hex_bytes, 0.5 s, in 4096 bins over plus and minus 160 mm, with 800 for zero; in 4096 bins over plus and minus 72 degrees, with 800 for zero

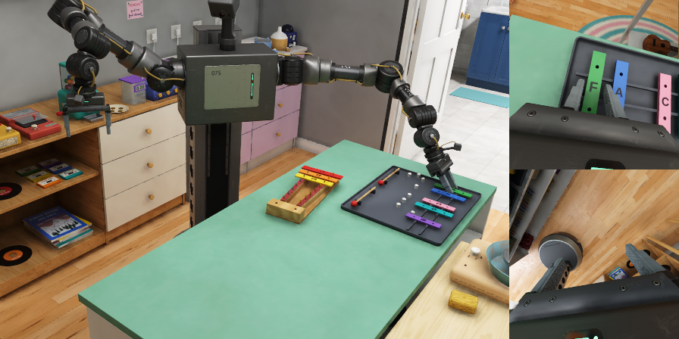R -492 662 1569, 0 100 0, -95 0 -30, 110. L 763 886 1721, 49 79 -38, -61 0 -79, 36. Base. Camera 1688, 2 44 90, 100 -5 0

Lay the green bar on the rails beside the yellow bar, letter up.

800800800800800800000877802766800800800FFE800800800
